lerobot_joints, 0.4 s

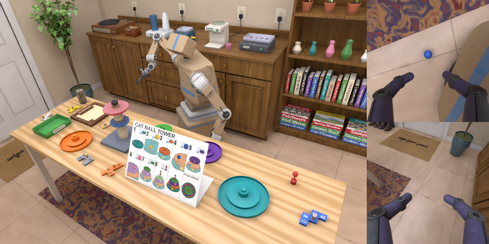R joints -17 119 2 136 -46 -47 -100, 416 -506 656, 61 -37 -70, -50 -87 3, 60, tips 0 -38 146, 0 38 146. L joints -24 13 4 70 -16 -34 123, 49 372 186, -1 0 -100, 34 -94 0, 54, tips 0 36 146, 0 -35 147. Torso joints 192. Base. Camera 651 1824 1754, -22 -79 -58, -94 32 -8
{"right_j1.pos": -16.6, "right_j2.pos": 119.3, "right_j3.pos": 1.9, "right_j4.pos": 136.0, "right_j5.pos": -46.2, "right_j6.pos": -47.1, "right_j7.pos": -99.9, "right_grip.pos": 47, "right_thumb_x.pos": 0.0, "right_thumb_y.pos": -38.2, "right_thumb_z.pos": 145.8, "right_index_x.pos": 0.0, "right_index_y.pos": 38.0, "right_index_z.pos": 146.4, "left_j1.pos": -24.0, "left_j2.pos": 13.2, "left_j3.pos": 3.8, "left_j4.pos": 70.1, "left_j5.pos": -15.7, "left_j6.pos": -33.7, "left_j7.pos": 123.4, "left_grip.pos": 42, "left_thumb_x.pos": 0.0, "left_thumb_y.pos": 35.6, "left_thumb_z.pos": 146.0, "left_index_x.pos": 0.0, "left_index_y.pos": -34.5, "left_index_z.pos": 146.5, "t1.pos": 192.3, "forward.pos": 0.0, "left.pos": 0.0, "turn_left.pos": 0.0}

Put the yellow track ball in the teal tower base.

{"right_j1.pos": -10.5, "right_j2.pos": 117.6, "right_j3.pos": -0.1, "right_j4.pos": 138.0, "right_j5.pos": -48.3, "right_j6.pos": -47.4, "right_j7.pos": -99.9, "right_grip.pos": 47, "right_thumb_x.pos": 0.0, "right_thumb_y.pos": -38.4, "right_thumb_z.pos": 145.8, "right_index_x.pos": 0.0, "right_index_y.pos": 38.2, "right_index_z.pos": 146.4, "left_j1.pos": -23.3, "left_j2.pos": 11.7, "left_j3.pos": 6.1, "left_j4.pos": 71.5, "left_j5.pos": -15.8, "left_j6.pos": -33.8, "left_j7.pos": 121.1, "left_grip.pos": 43, "left_thumb_x.pos": 0.0, "left_thumb_y.pos": 35.1, "left_thumb_z.pos": 146.0, "left_index_x.pos": 0.0, "left_index_y.pos": -34.9, "left_index_z.pos": 147.3, "t1.pos": 152.5, "forward.pos": 0.0, "left.pos": 0.0, "turn_left.pos": 0.0}
